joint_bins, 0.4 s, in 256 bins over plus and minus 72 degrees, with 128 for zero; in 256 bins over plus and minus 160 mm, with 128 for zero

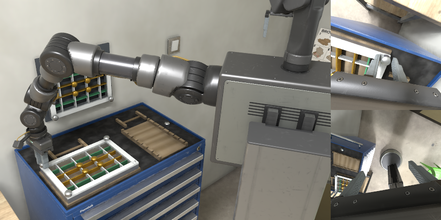R joints 143 -10 -117 70 -79 61 163, 489 12 497, 0 0 -100, 0 -100 0, 110. L joints 37 106 -108 77 -23 25 48, 60 802 48, 0 0 -100, 45 89 0, 31. Torso joints 933. Base. Camera -797 114 850, 85 22 -49, 26 -96 3

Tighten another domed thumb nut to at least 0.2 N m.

128 128 128 128 128 128 128 255 128 128 128 128 128 128 128 0 128 128 128 128
